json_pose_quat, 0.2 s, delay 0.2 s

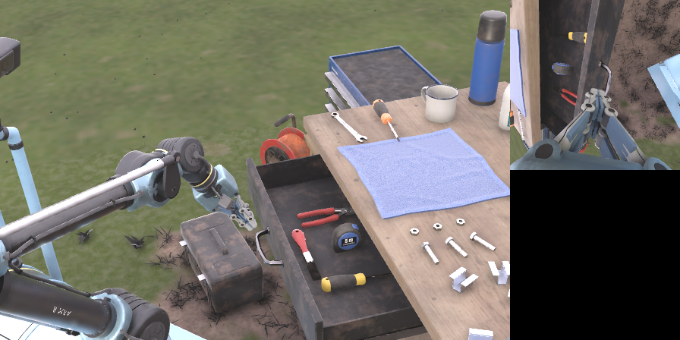R 351 338 906, 32 43 -85, -62 -59 -53, 0. Camera 1057 -652 1849, -47 69 -55, 85 52 -7
{"arm": {"position": [0.351, 0.338, 0.906], "rotation": [0.269, -0.888, 0.367, -0.069], "gripper": 0.000}}

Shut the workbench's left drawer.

{"arm": {"position": [0.324, 0.321, 0.859], "rotation": [0.350, -0.858, 0.354, -0.127]}}
